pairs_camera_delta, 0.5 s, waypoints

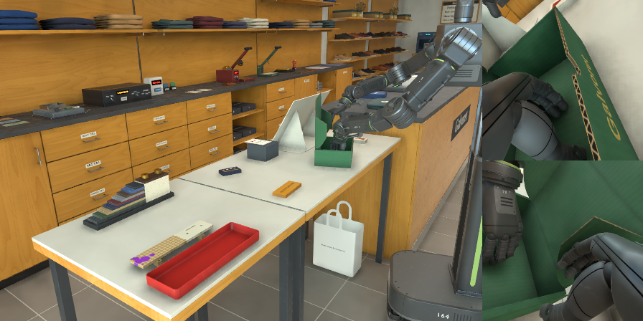R 467 -170 1923, -11 97 22, -88 1 -48, 43, tips 13 11 104, 18 68 105, 3 66 105, -11 68 102, -23 69 91. L 469 -17 1832, 3 95 32, -6 32 -95, 46, tips 12 -8 105, 17 -68 106, 3 -67 105, -11 -68 102, -23 -70 92. Base. Camera 1372, -3 -95 -31

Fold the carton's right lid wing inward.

R: position x=+67 y=+6 z=-21 rotation rx=+1.5 ry=-6.8 rz=-5.6 grip=+1 thumb thumb_x=+0 thumb_y=+1 thumb_z=+1 index index_x=-1 index_y=+0 index_z=+0 middle middle_x=+1 middle_y=+3 middle_z=+0 ring ring_x=+0 ring_y=+1 ring_z=+1 little little_x=+0 little_y=+0 little_z=+0 | L: position x=+1 y=+11 z=+1 rotation rx=+0.6 ry=+0.0 rz=-0.1 grip=-19 thumb thumb_x=+1 thumb_y=-13 thumb_z=-2 index index_x=+0 index_y=+6 index_z=-1 middle middle_x=+0 middle_y=+3 middle_z=-1 ring ring_x=+0 ring_y=-1 ring_z=+0 | base forward=+0 left=+0 turn_left=+0.0
